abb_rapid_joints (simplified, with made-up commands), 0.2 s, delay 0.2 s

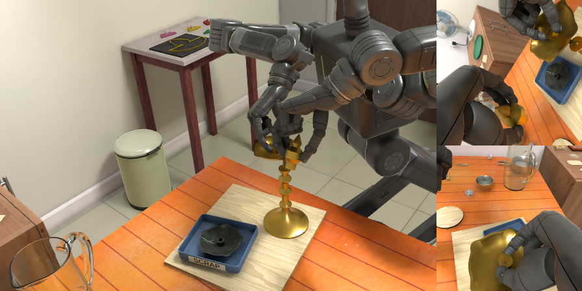R joints 113 -4 -81 105 -119 78 -63, 373 234 237, -6 49 -87, 99 12 0, 6, tips 15 33 124, 16 62 125, 6 45 63, -10 42 56, -22 42 51. L joints 40 135 -18 123 -37 41 123, 382 378 309, 38 28 -88, -59 81 0, 27, tips 15 -27 124, 23 -68 125, 7 -68 125, -10 -43 56, -22 -42 51. Torso joints 185. Base. Camera 635 1002 758, -14 -83 -53, -97 23 -10
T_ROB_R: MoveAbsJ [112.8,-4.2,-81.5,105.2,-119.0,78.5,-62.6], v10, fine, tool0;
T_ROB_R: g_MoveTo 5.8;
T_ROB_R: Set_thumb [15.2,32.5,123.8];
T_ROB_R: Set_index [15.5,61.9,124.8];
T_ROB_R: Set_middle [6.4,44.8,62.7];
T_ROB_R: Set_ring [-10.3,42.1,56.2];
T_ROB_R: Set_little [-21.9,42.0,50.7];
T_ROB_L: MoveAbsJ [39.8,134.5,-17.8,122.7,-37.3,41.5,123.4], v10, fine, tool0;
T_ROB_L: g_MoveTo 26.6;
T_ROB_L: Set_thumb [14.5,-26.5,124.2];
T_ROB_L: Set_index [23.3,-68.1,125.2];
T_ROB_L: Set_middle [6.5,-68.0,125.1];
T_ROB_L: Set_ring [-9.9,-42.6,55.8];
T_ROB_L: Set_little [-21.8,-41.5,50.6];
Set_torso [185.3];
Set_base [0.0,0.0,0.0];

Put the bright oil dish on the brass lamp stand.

T_ROB_R: MoveAbsJ [118.1,-6.7,-85.0,104.7,-116.4,74.6,-58.3], v150, fine, tool0;
T_ROB_R: g_MoveTo 0.0;
T_ROB_R: Set_thumb [17.0,50.8,117.7];
T_ROB_R: Set_index [18.4,44.7,118.6];
T_ROB_R: Set_middle [6.3,44.3,63.1];
T_ROB_R: Set_ring [-10.6,42.2,56.3];
T_ROB_R: Set_little [-21.2,41.2,51.2];
T_ROB_L: MoveAbsJ [40.1,134.7,-17.5,122.6,-37.0,41.8,123.4], v10, fine, tool0;
T_ROB_L: g_MoveTo 11.7;
T_ROB_L: Set_thumb [15.6,-40.4,120.7];
T_ROB_L: Set_index [22.9,-60.3,123.3];
T_ROB_L: Set_middle [5.6,-62.8,123.0];
T_ROB_L: Set_ring [-10.2,-42.0,56.0];
T_ROB_L: Set_little [-21.1,-40.7,51.0];
Set_torso [183.8];
